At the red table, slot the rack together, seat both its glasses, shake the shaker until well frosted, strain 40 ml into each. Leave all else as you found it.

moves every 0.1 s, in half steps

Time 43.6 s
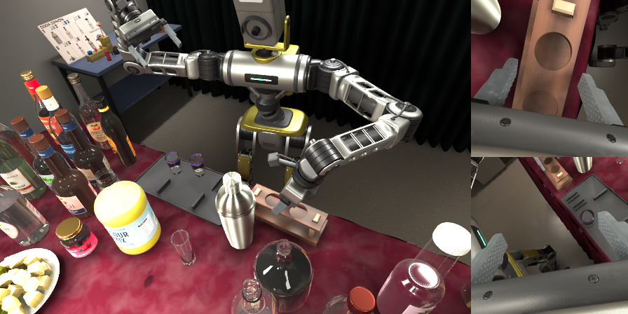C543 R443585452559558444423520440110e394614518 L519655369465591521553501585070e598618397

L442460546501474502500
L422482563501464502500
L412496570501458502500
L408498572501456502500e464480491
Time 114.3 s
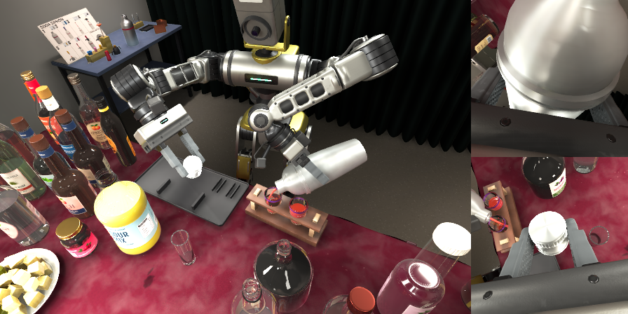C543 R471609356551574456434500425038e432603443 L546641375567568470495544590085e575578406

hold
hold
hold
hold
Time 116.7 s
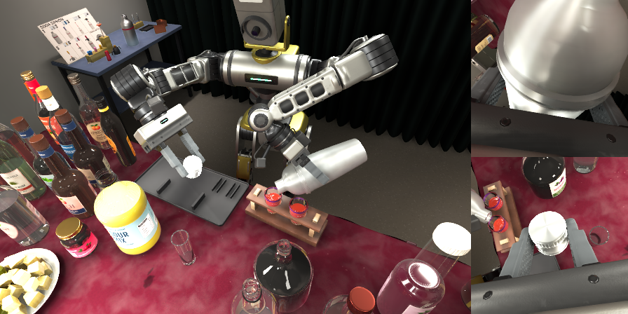C543 R471609356551574456434500425038e432603443 L546641375567568470495544590085e575578406

hold
hold
hold
hold
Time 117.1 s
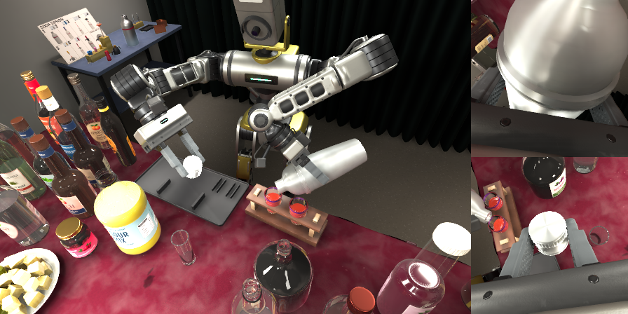C543 R471609356551574456434500425038e432603443 L546641375567568470495544590085e575578406

hold
hold
hold
hold
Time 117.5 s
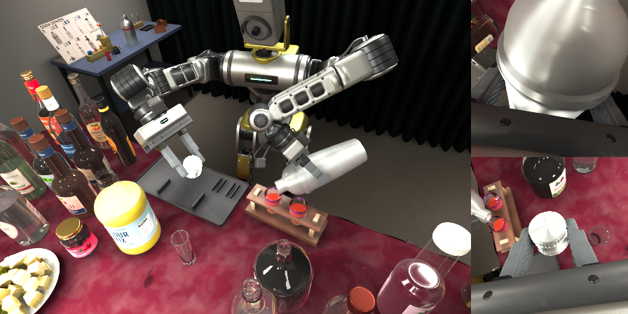C543 R471609356551574456434500425038e432603443 L546641375567568470495544590085e575578406

L500500500
L501504502498500505500
L504510503498500514500
L504512503495500522500
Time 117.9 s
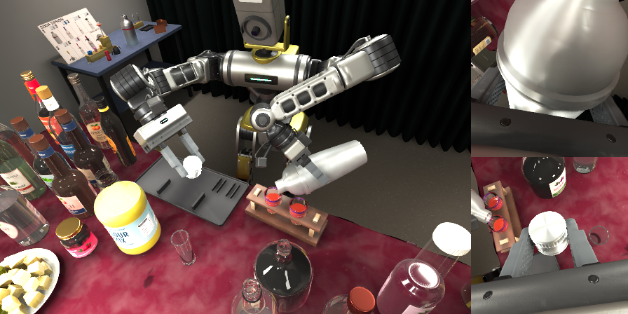C543 R471609356551574456434500425038e432603443 L546642375564571469493545589085e578578406

L505516502494500525500
L503516501494500525500
L503514501494500525500
L501508502493500528500
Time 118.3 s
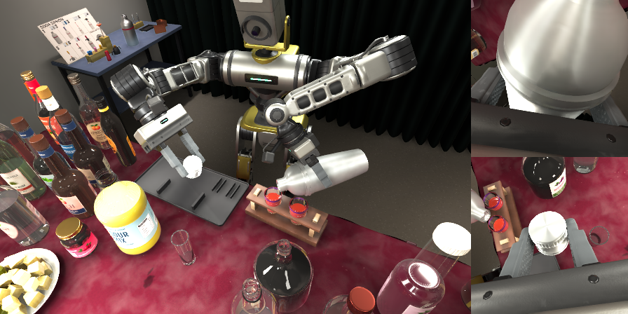C543 R471609356551574456434500425038e432603443 L547646376549580466484546587085e588580407

L500504500493500532500
L495496498493498535500
L486484494490498538500
L466458485488498539500
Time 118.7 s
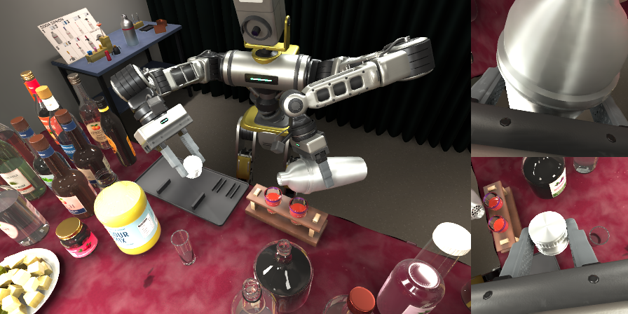C543 R471609356551574456434500425038e432603443 L546645375528588461472546584085e600583409

L447436477487496542500e520492517
L431422469486496545500e506486513
L424418464485496547500e499490507
L422428463483494548500e496496500
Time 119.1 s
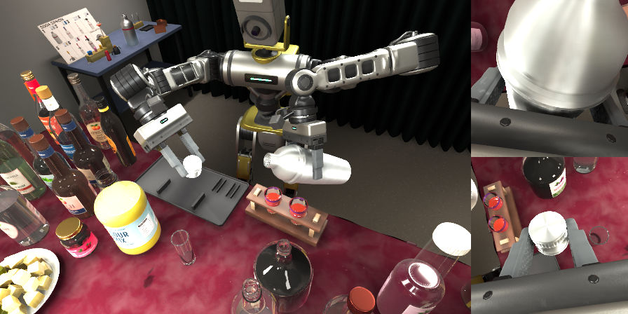C543 R471609356551574456434500425038e432603443 L532630369499588453454542579085e603581412

L420442464483494548500e494502496
L420456464484494550500e494506492
L422468463484494550500e492510488
L423480462484494550500e489516483
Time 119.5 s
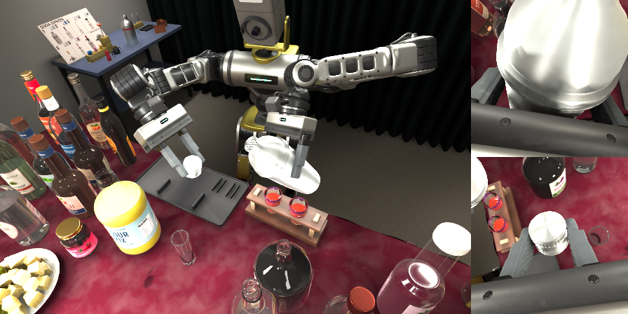C543 R471609356551574456434500425038e432603443 L515620360471576442437530572085e601582410

L421492461483494551500e485522478
L418512460481494552500e480532472
L416530461482494554500e471546463
L423548466484496550500e468562458
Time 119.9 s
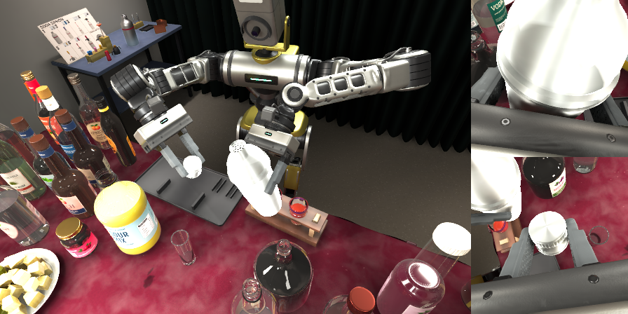C543 R471609356551574456434500425038e432603443 L498622351449552432425512565085e597589404

R503500501 L436558474487498542500e471574459
R514498497 L462568485493498526500e477572467
R530496494 L482572495497498512500e487560478
R557494490497502499500 L496566500e491546487
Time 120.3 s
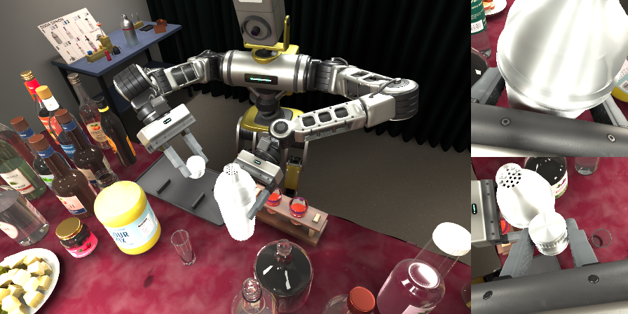C543 R474608356551574456434500425038e434602442 L489635347441536428423500564085e592603397

R579494484496502497500 L499558503e496536491
R583498479496500497500 L501542502e497526495
R573502476498500496500 L501526502e498518496
R551508477 L500512500e499510498
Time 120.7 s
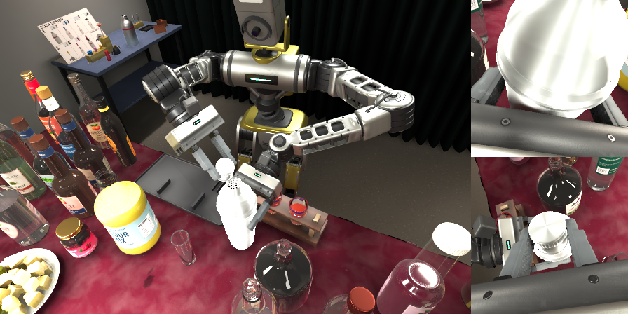C543 R490608351552572454434500425038e443601438 L489645348440535428423500564085e591610396

R531508481
R513508489
R505502496
hold
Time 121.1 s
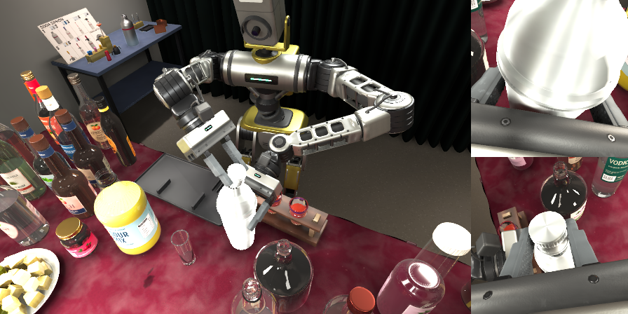C543 R494610349552572454434500425038e448601437 L489645348440535428423500564085e591610396

hold
R497510499
R497518499502500499500
R497520499
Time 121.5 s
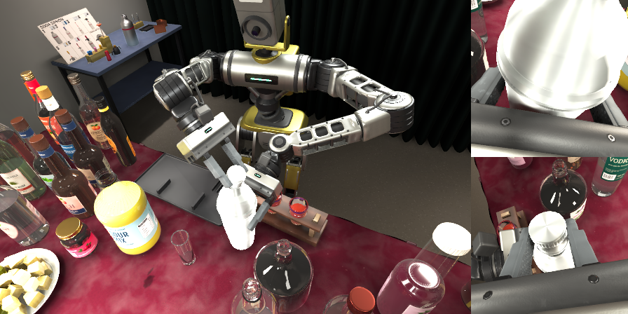C543 R494611349552572454434501425038e447602436 L489645348440535428423500564085e591610396

R499516498
R498510501
R497504504
R494500505499500498500
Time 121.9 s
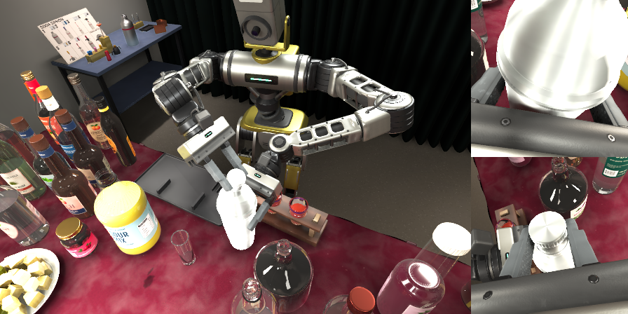C543 R494613349552572454434501425038e445604437 L489645348440535428423500564085e591610396

R493500504496500495500
R495502503491500491500
R495502503488500486500
R495502503487500482500
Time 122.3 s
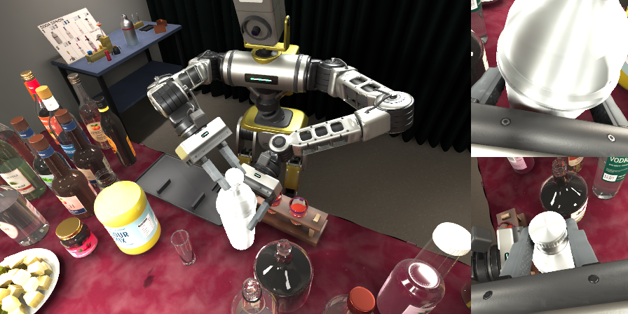C543 R493614350557565450434501425038e439608438 L489645348440535428423501564085e591610396

R495502503485500483500
R496502502486500485500
R498502501487500486500
R498502501489500487500
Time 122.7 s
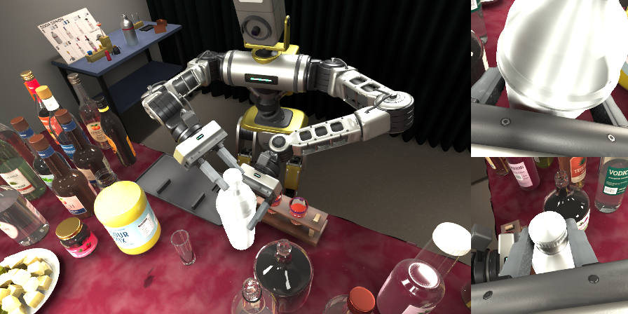C543 R493614350564552444434501425038e432616441 L489645348440535428423501564085e591610396

R498504501491500491500
R500504500495500494500
R501506497
hold
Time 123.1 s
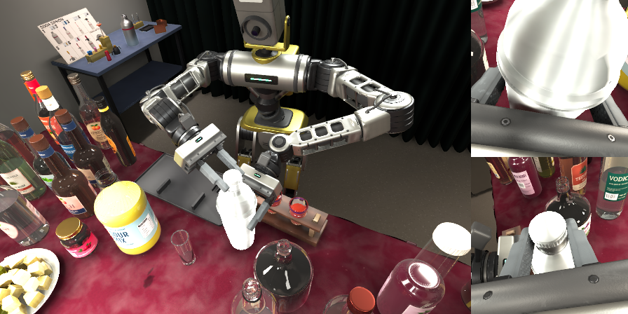C543 R493615350567547442434501425038e430620442 L489645348440535428423500564085e591610396

hold
R500502500
hold
R500502500
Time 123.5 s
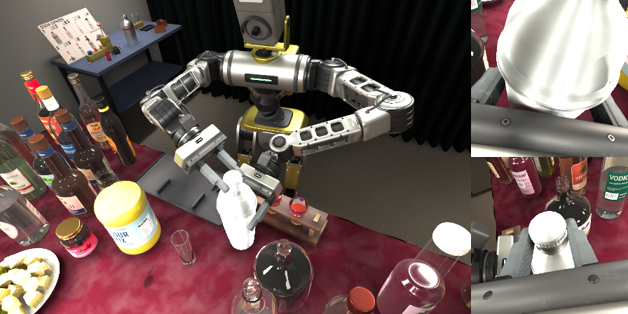C543 R493615350567547442434501425038e430620442 L489645348440535428423500564085e591610396

R500510500
R500520500501500502500
R499526498504500503500
R499528498504500505500
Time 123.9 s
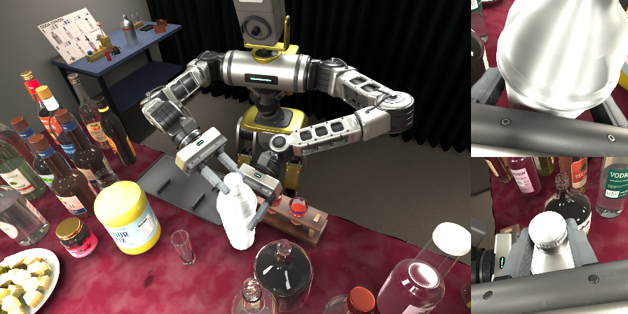C543 R493617350567547442434501425038e429621442 L489645348440535428423500564085e591610396

R499538498508500507500
R498548496
R498550496511500508500
R498550496511500508500
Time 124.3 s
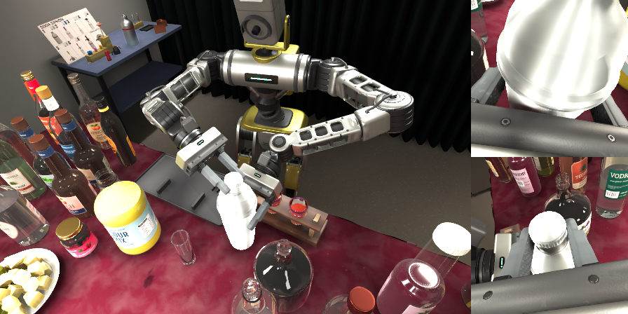C543 R493617351566546441434500425038e429622442 L489645348440535428423500564085e591610396

hold
hold
R497556495513500509500
R497562495514500511500
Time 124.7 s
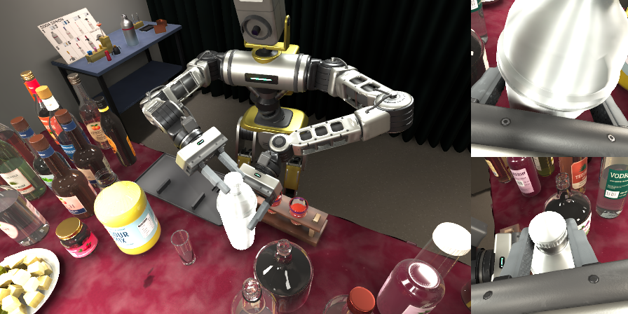C543 R493617351566546441434500425038e429622442 L489645348440535428423500564085e591610396

R497564495
hold
hold
R498548496511500508500
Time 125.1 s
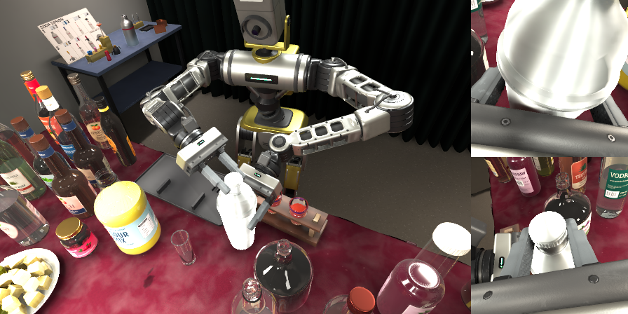C543 R493617351566546441434500425038e429622442 L489645348440535428423500564085e591610396

R499532498507500505500
R499516498504500503500
R500504500501500502524 L500504496501500502525
R500500500500500500500
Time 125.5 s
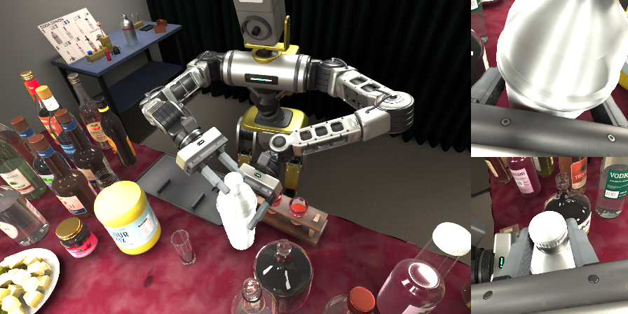C543 R493618351566546441434500425053e428622442 L489645348440535428423500564097e592610396

hold
hold
R497498504 L502500504
R489492510 L508496512
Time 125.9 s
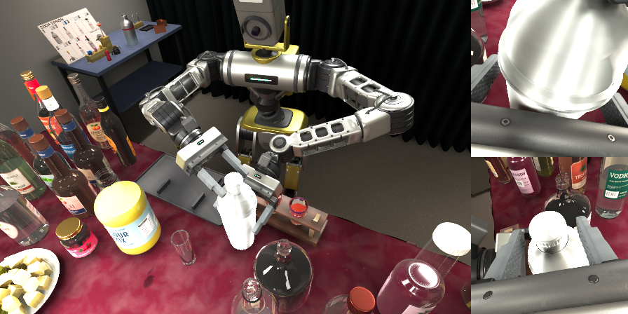C543 R493617351566546441434500425062e428622443 L489645348440535428423500564110e592611396

R477484520 L517490521e517486507
R459472535 L530482534
R448464548 L543476546
R443460552 L546472553501500497500
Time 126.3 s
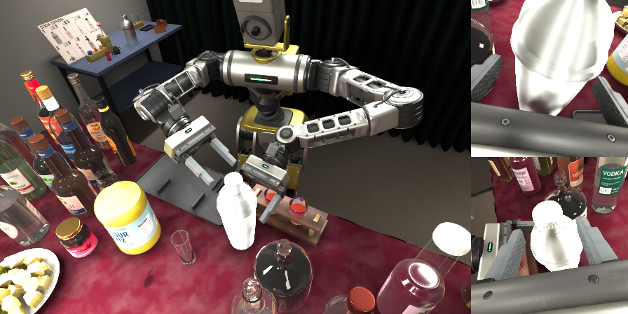C543 R485612358566546441433500425062e421621448 L495642354440535428423500564110e599608399

R445460551 L545470551503500496500
R455470540 L543466546508500494500e538468528
R468480527 L538462541513500489500e530454530
R485490514 L526468530514500487500
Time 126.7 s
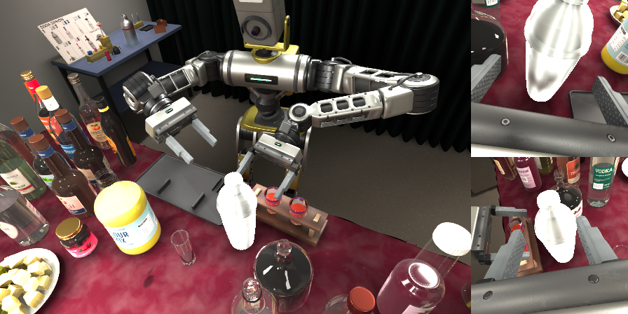C543 R475605366566546441433500425062e414619454 L504634365442541430423500564110e607602404

L513480518513500489500
L505490506
hold
L500500500
